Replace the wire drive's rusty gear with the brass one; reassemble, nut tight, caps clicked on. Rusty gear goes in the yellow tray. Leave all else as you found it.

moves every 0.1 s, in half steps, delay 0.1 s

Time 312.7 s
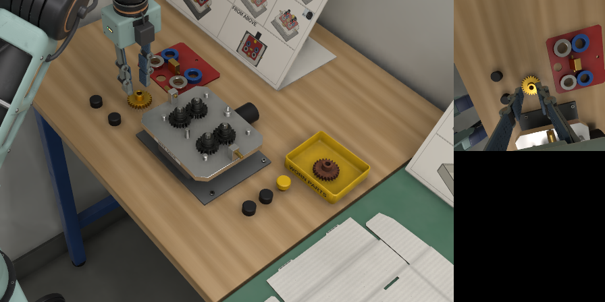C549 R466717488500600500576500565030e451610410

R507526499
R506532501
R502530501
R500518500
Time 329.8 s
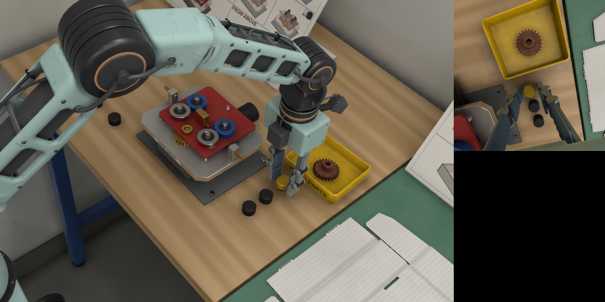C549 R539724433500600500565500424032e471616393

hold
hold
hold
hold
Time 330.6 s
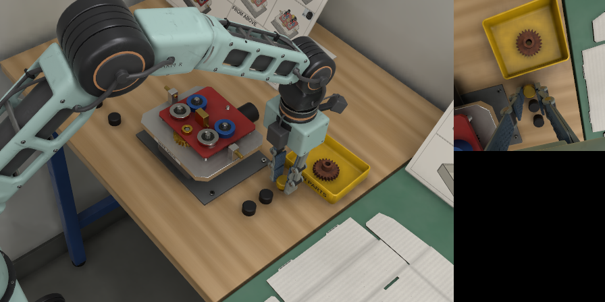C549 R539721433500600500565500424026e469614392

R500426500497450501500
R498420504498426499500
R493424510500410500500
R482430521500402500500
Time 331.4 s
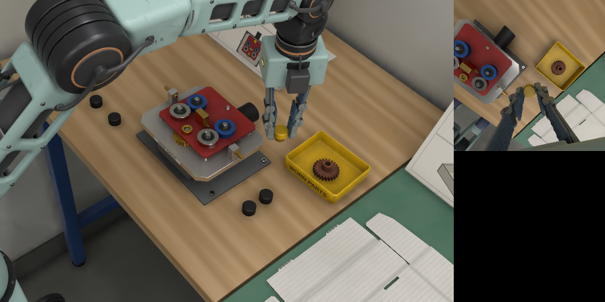C549 R531694442500600500595500532026e464609388

R447496560500400500500
R447502562500400500500
R449506561500402500500
R450514559502402501500e512512507
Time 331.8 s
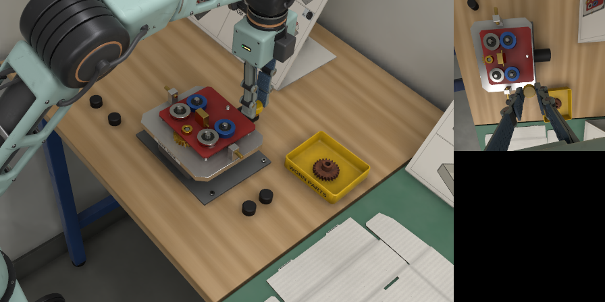C549 R520693455500600500547500588026e464609390

R455524552503406499500e517514505
R471532535503420499500
R485532520500444500500
R495520507500470500500
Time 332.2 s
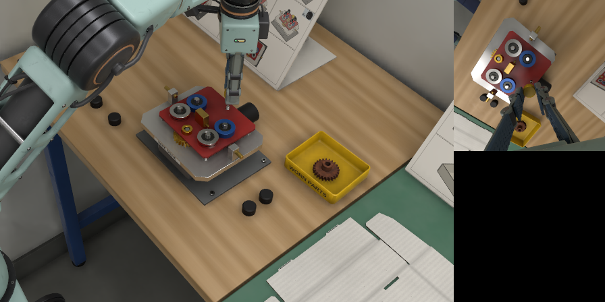C549 R512699464500600500484500599026e467613391

hold
hold
R500500500
R500502500500500500500
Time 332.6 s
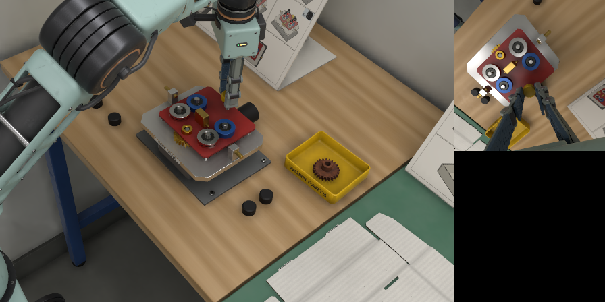C549 R512700465500600500476500597026e468613391

R500504500
R500508500
R500512500
R500512500
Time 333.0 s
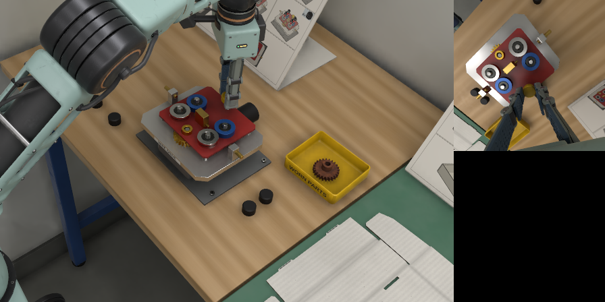C549 R512702465500600500476500597026e468613391

R500508500
R500506500500508500500
R501504498500548500500
R499504497502592501500
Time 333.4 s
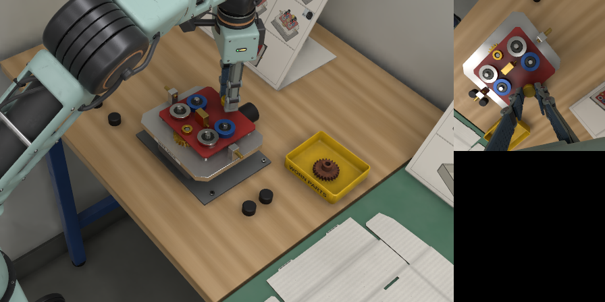C549 R512703465500600500483500599026e467613392

R499504497501612503500
R499504497501616503500
R499504497499616502500
R499504497499618502500
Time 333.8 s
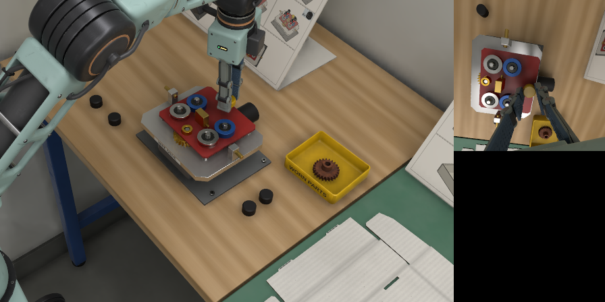C549 R512703465500600500552500586026e464611395

R499504497499616502500
R499504497499616502500
R499504497499616502500
R499504497501616503500
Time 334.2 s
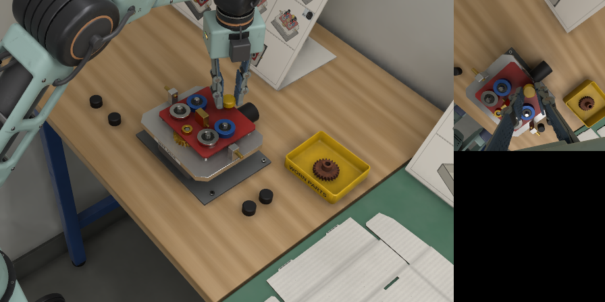C549 R512703465501600500600499504026e458609400

R499504497500618504500
R499502497500616504500
R499502497500618504500
R499502497501618503500
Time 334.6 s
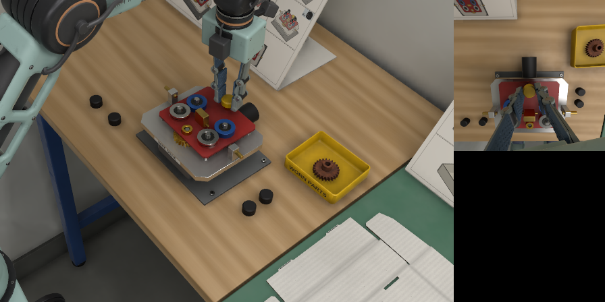C549 R512703465501600500567499426026e454608404

R499502497501616503500
R499502497501616503500
R499502497501618503500
R501502498502616501500e490500509
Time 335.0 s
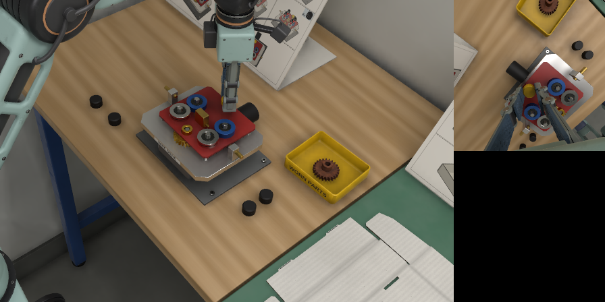C549 R512703465500600499486499401026e451608408

R501502498502616501500
R501502498502616501500
R501502498502618501500
R501502498500618500500
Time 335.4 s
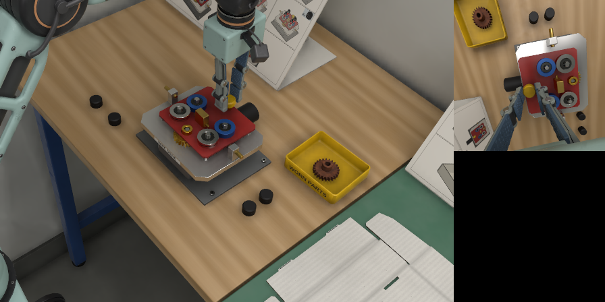C549 R512703465500600500415500447026e448609410

R501502498500616500500
R501502498500608500500
R501502498500566500500
hold
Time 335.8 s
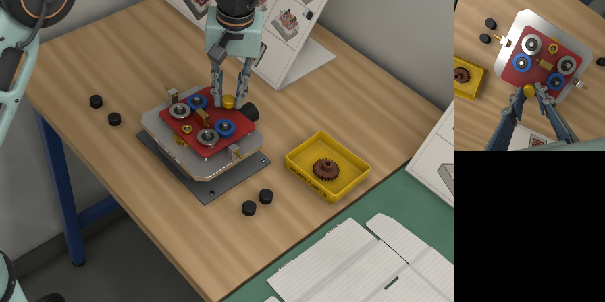C549 R512703465500600500403500525026e445609414

hold
hold
R501502498500500500510
hold
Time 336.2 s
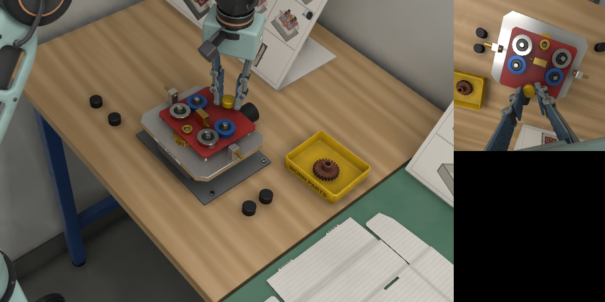C549 R512703465500600500404500529026e445609414

hold
hold
R499498502500474500500
R499498502500428500500
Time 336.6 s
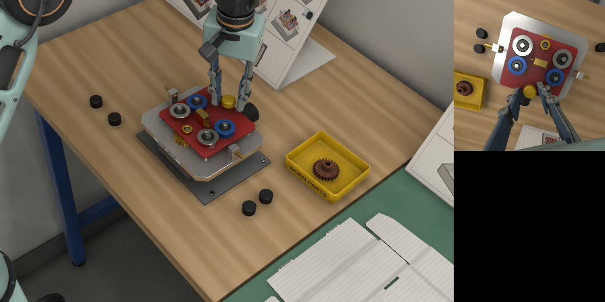C549 R512703465500600500402500522036e445609413

R502500501498394499500
R502500501498386499500
R500500500500384500500
R500500500500384500500
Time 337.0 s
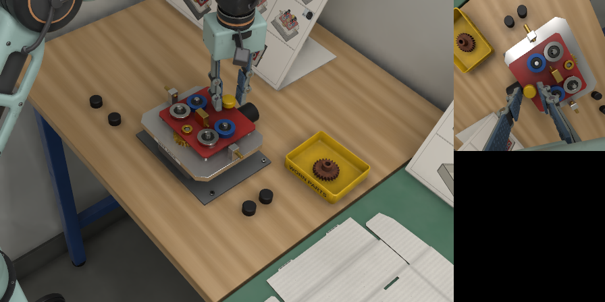C549 R512703465500600500418500443036e448609410

R500500500500384500500
R499500502500384500500
R498500499501384498500
R498500499501386498500
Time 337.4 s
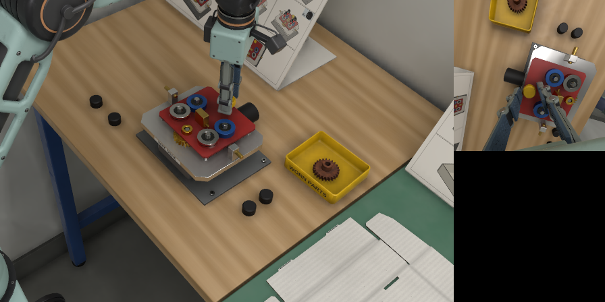C549 R512704465500600500491500400036e452608406

R500500500500384500500
R500500500498386499500
R500500500498384499500
R500500500500384500500
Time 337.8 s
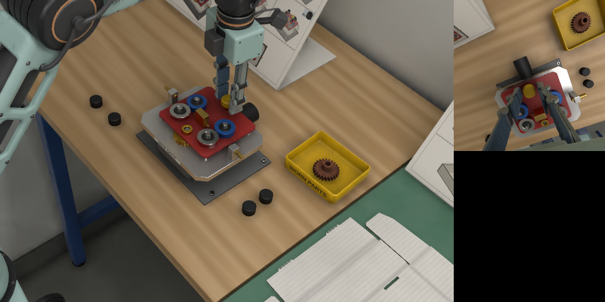C549 R512703465500600500571500429036e455609403

R501500498500384500500
R501500498501384498500
R498500499501384498500
R499500502500386500500
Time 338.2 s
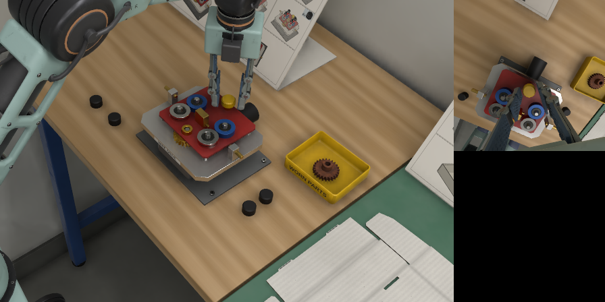C549 R512703465500600500600500510036e459609399

R500500500500386500500
R500500500501384498500e525508478
R500500500501384498500
R500500500499386497500
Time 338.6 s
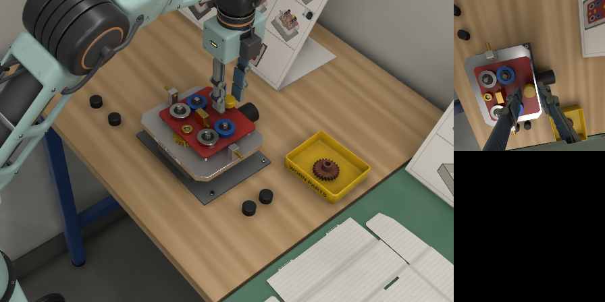C549 R512703465500600500557500582036e464611395

R500500500499384497500
R498500499501386498500
R498500499500412500480
R500500500500458500500
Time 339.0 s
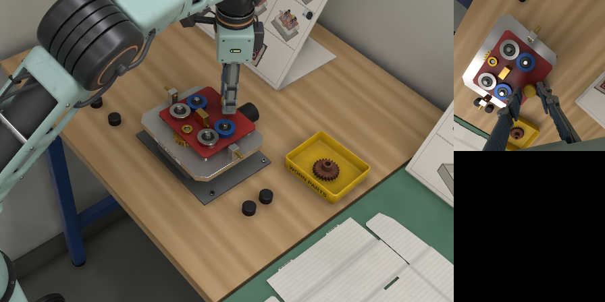C549 R512703465500600500480500598036e468613392

hold
hold
hold
hold
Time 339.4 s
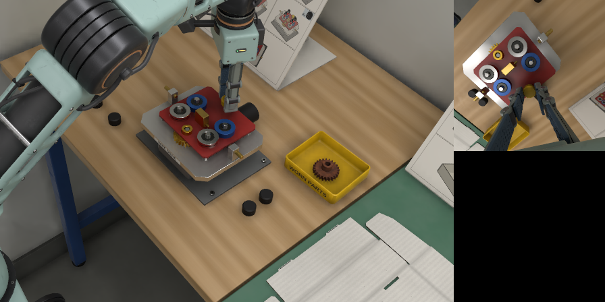C549 R512703465500600500476500597026e468613391

R501500498500526500500
R501500498499572502500
R501500498499606502500
R501500498499616502500
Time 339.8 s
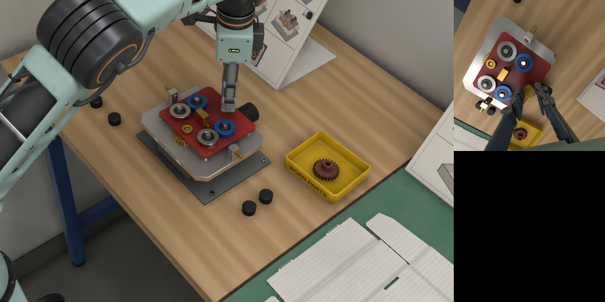C549 R512703465500600500522500598026e465612394

R501500498499616502500
R501500498499616502500
R501500498499616502500
R499500497499616502500
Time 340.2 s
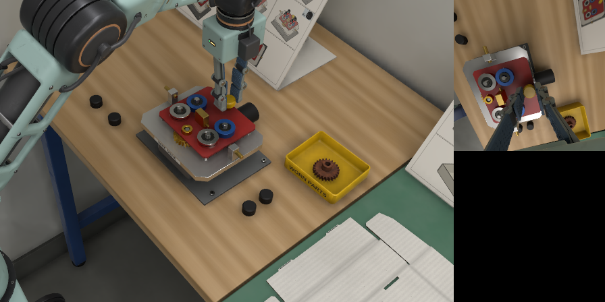C549 R512703465501600500589499546026e461610398

R499500497499616502500
R499500497500616504500
R499500497500614504500
R499500497500616504500
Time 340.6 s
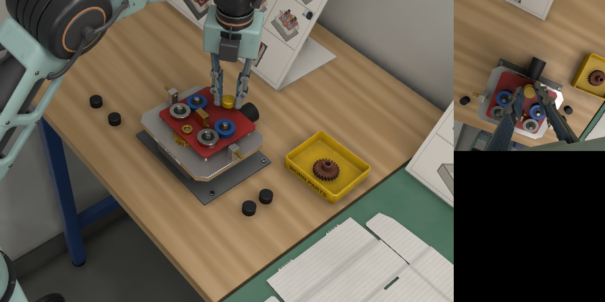C549 R512703465501600500592499461026e456608401

R499500497500616504500
R499500497501616503500
R499500497501616503500e491498511
R499500497501616503500
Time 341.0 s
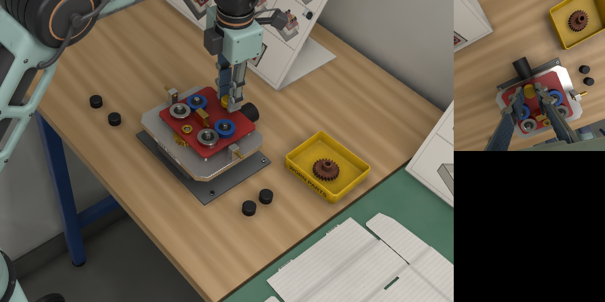C549 R512703465501600500529499404026e453608405

R498500499501616503500
R498500499501618503500
R498500499502616501500
R498500499502614501500
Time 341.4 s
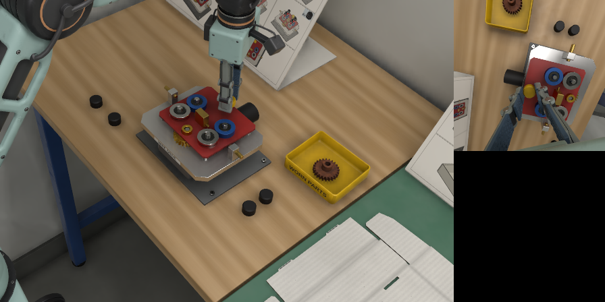C549 R512703465500600500455500411026e451608408

R498500499502616501500
R498500499502616501500
R498500499500614500500
R500500500500614500500
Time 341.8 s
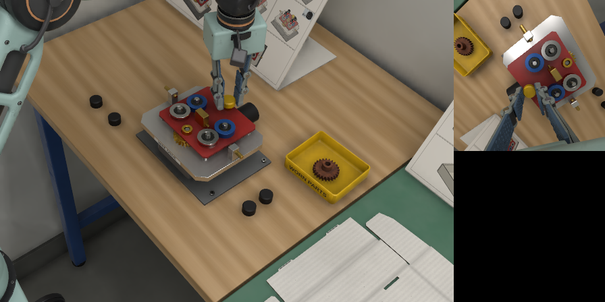C549 R512703465500600500401500489026e446608412

R500500500500588500500
R500500500500544500500
hold
hold
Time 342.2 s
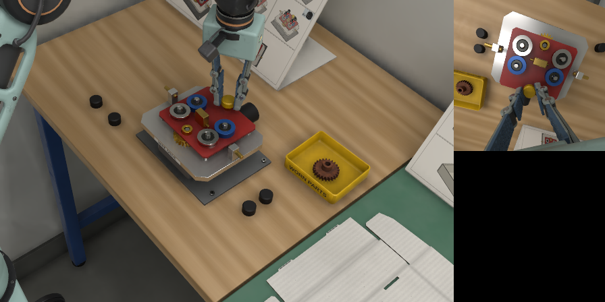C549 R512703465500600500404500529026e444609414

R500500500500500500510
hold
hold
hold
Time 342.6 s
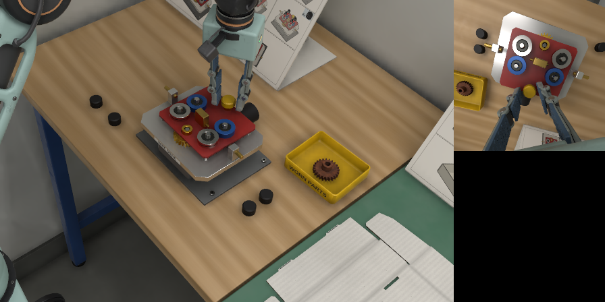C549 R512703465500600500404500529036e444609414

R499500502500490500500
R500500500500450500500
R500500500500408500500
R501500498500388500500
